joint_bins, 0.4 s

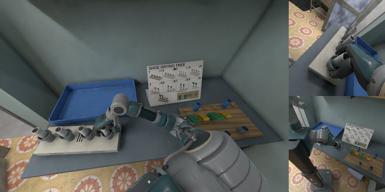R joints 21 31 -31 122 54 -83 -11, 417 -25 929, -6 3 -100, 48 88 0, 68, tips 15 5 124, 24 88 126, 6 89 125, -10 41 59, -22 41 53. Torso joints 756. Base. Head -37 48. Camera 116 -50 1476, 53 -40 -75, -60 -80 0

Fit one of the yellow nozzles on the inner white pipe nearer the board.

134 125 133 133 132 116 133 189 128 128 128 128 128 128 128 128 128 128 128 129 128 127 132 128 128 128 128 128 128
